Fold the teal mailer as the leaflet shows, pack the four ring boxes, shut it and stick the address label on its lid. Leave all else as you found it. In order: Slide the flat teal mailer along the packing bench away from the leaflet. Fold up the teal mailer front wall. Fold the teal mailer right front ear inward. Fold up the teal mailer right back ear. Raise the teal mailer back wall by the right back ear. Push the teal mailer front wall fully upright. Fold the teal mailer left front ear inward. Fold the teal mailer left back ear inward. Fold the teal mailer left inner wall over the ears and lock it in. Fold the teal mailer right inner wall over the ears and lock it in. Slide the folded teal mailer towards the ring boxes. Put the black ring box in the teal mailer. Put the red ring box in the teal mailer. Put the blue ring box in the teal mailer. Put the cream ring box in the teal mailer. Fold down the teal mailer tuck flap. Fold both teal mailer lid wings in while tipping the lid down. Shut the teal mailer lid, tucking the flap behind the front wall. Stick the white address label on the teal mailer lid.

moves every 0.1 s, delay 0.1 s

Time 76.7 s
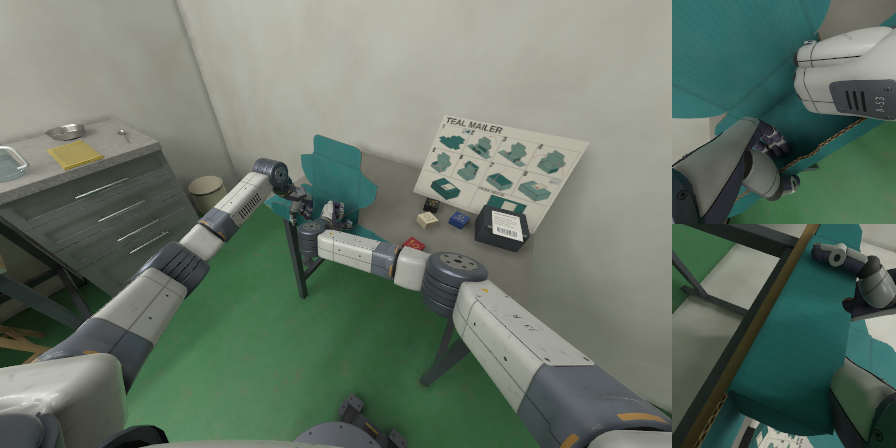C543 R515628391581538545452500588000t517536606i520550607m506546561r490543556l478541551e557592307 L475633396489598487437483424036t515482625i521433623m505430623r488430622l472428609e425595316 E506544

R503516503 L487494501t500501500i500492502m499495502r500494500l500494500
L482486505500500500500t500499500i500496501m500499501
L477483513506500495500r500497500
L472487520511500491500t500497500r500501500l500501500
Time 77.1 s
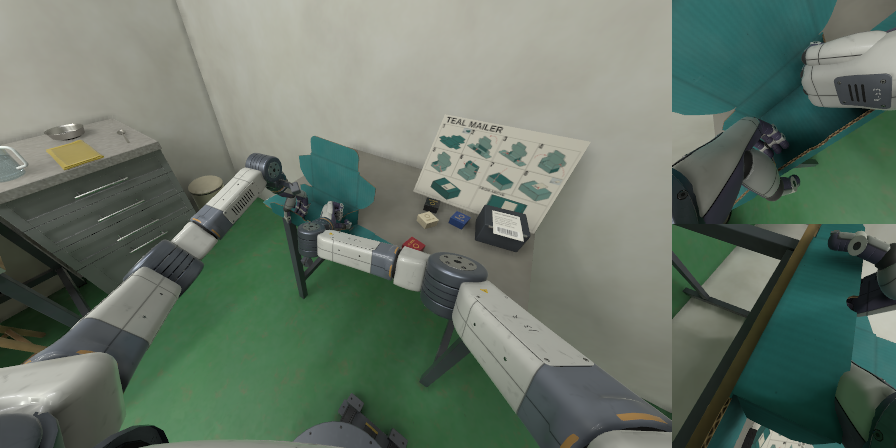C544 R515628390581539544452501587000t517536606i520550607m507545562r490543556l478541551e557593307 L469629395488598487437482424042t515482625i521425625m504425625r488425622l472423609e423594315 E506544

L467494525513500488500t500493499i500502500m500501500
L468496526514500488500t500497500i500503500m500503500r500503500l500503500
L470497527514500488500t500494499m500502500
L478499526513500489500t500501500i500502500m500502500
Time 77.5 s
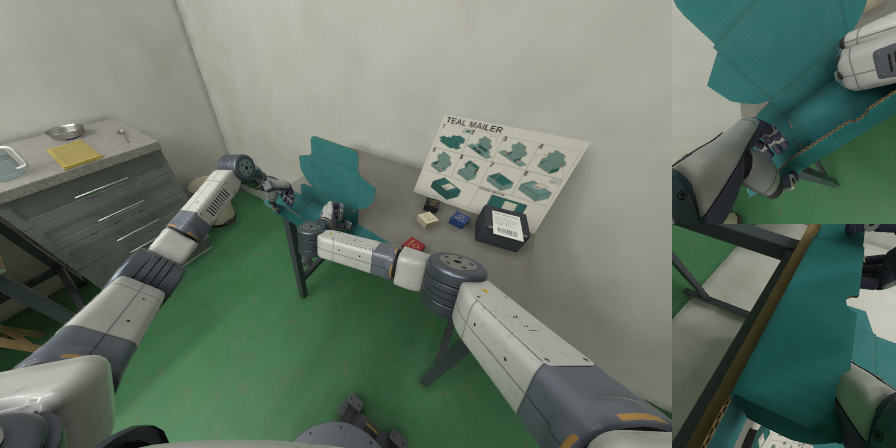C544 R515629390581539544452501587000t517536606i520550607m507545562r490543556l478541551e557593307 L458625404503600504436505423035t515477624i521427625m504427625r488427622l472425609e415595311 E506544

L494502527510500492500
L513504525506500495500t499503500
L529503521
L535503513
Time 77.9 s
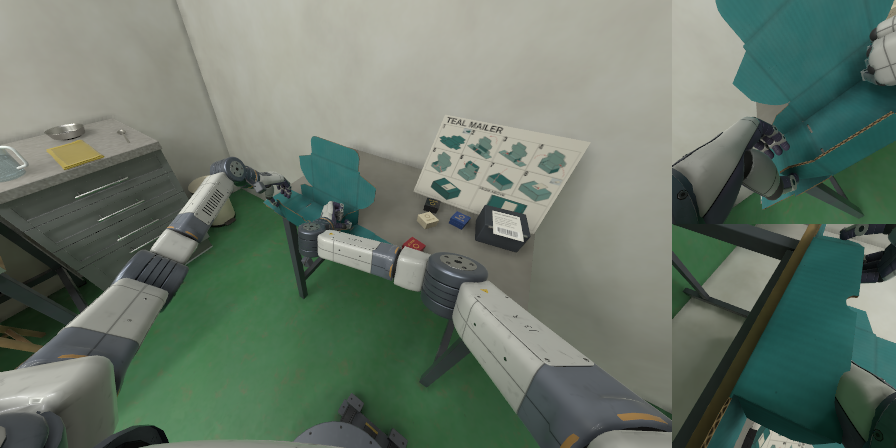C544 R515629390581539544452501587000t517536606i520550607m507545562r490543556l478541551e557593307 L458624414514598516437521425036t515480624i521428625m504428625r488428622l472426609e417596311 E506544

L537502503498500502500t500498500
L536502494496500504500
L531501485493500506500t501497501
L525502479490500508500t502497501
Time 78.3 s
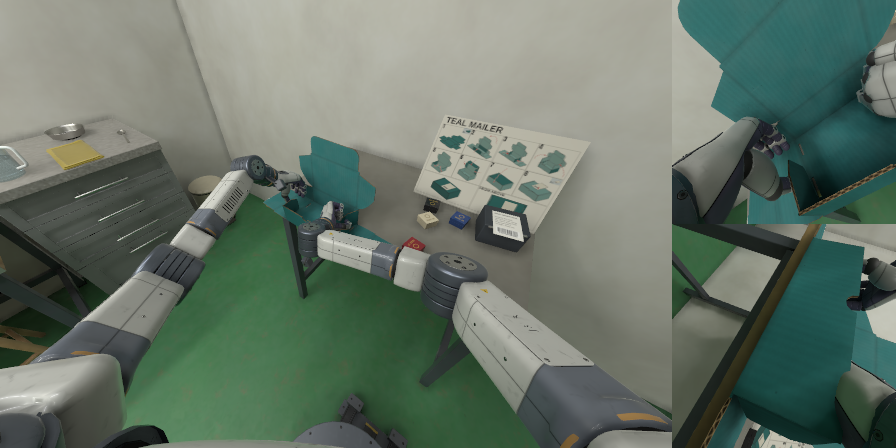C544 R515629390581539544452501587000t517536606i520550607m507545562r490543556l478541551e557593307 L471624413511599513437517424036t513480624i521428625m504428625r488428622l472426609e424595314 E506544

L515502477489500508500
L508502478491500507500t502499500
L502503486494500504500t502500500
L500504497t502501500
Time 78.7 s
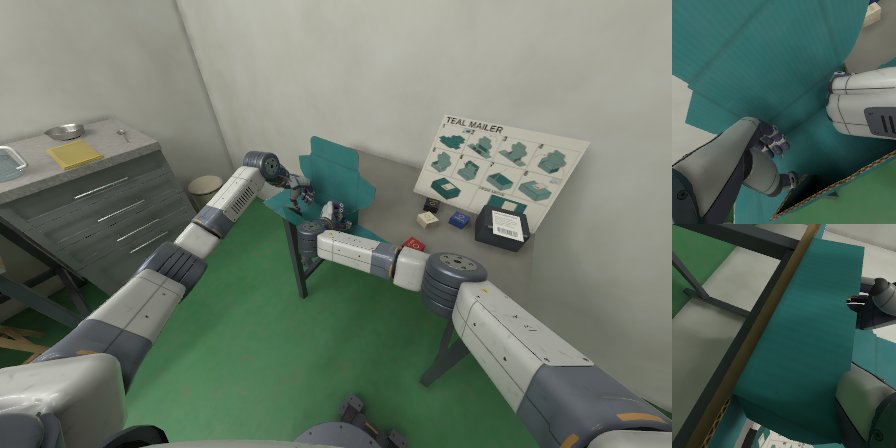C544 R515629390581539544452501587000t517536606i520550607m507545562r490543556l478541551e557593307 L477623403501600502436502423033t515476625i521428625m504428625r488428622l472426609e424595315 E506544

L498503509501500498500
L497502517504500496500t501502499
L492501523508499493500t500502499
L487501526510498491500
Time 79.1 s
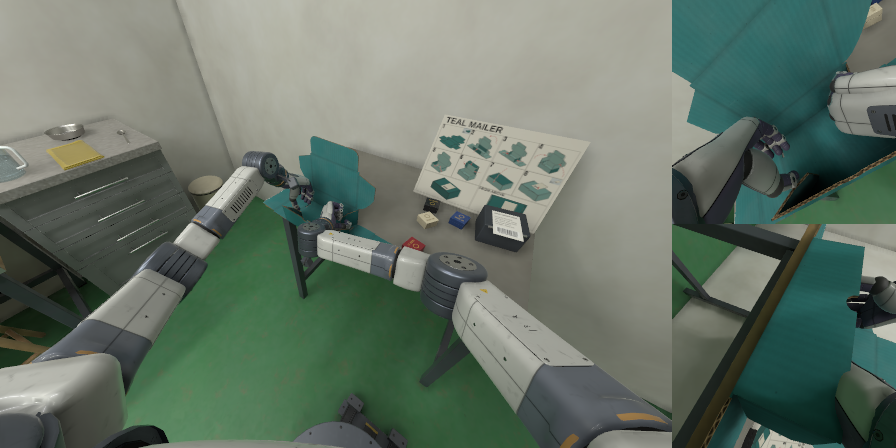C544 R515629390581539544452501588000t517536606i520550607m507545562r490543556l478541551e557593307 L476623406503600504436505423033t517477624i521428625m504428625r488428622l472426609e424595315 E506544

L480501524511496490500t499502500e488505494
L476501522511495490500t499502500e486507491
L479502517509496491500t499501500
L484503513507497493500t499500500
